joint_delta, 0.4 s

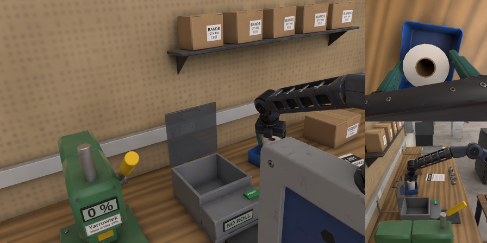R joints -76 58 14 54 -32 60 66, 348 908 961, 30 17 -94, 50 -87 1, 89. Camera -429 153 1508, 40 84 -37, 88 -46 -8

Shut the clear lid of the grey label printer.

R500483504480508534484500
